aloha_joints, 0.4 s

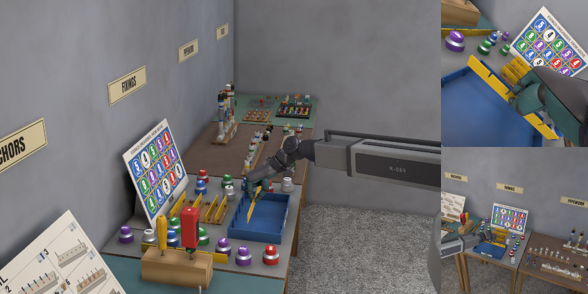R joints 20 81 102 35 -52 -56, 707 -129 883, 9 5 -99, 92 37 10, 0, tips 15 44 121, 22 57 121, 6 54 122, -8 29 65, -17 31 57. Torso joints 657. Base. Camera 157 1202 1639, 42 -83 -36, -89 -45 -1
[0.343, 1.421, 0.102, 0.615, -0.916, -0.978, 0.00, 0.015, 0.044, 0.121, 0.022, 0.057, 0.121, 0.006, 0.054, 0.122, -0.008, 0.029, 0.065, -0.017, 0.031, 0.057, 0.657, 0.000, 0.000, 0.000]

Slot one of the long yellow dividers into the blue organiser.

[0.343, 1.412, 0.104, 0.616, -0.910, -0.982, 0.00, 0.017, 0.075, 0.102, 0.020, 0.041, 0.115, 0.005, 0.034, 0.110, -0.009, 0.029, 0.063, -0.016, 0.031, 0.058, 0.657, 0.000, 0.000, 0.000]
